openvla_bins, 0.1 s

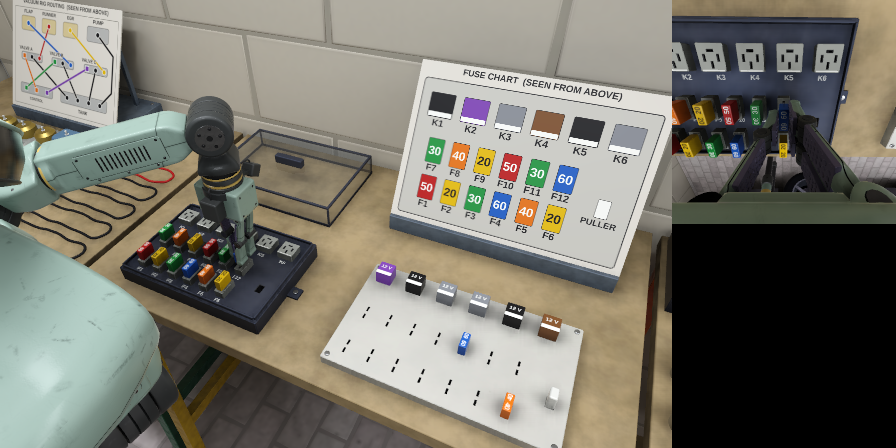R -171 44 894, 5 76 65, 89 27 -38, 11. Base. Camera 675, -5 -75 -65

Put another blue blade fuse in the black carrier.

128 130 130 128 128 128 0 128 128 128
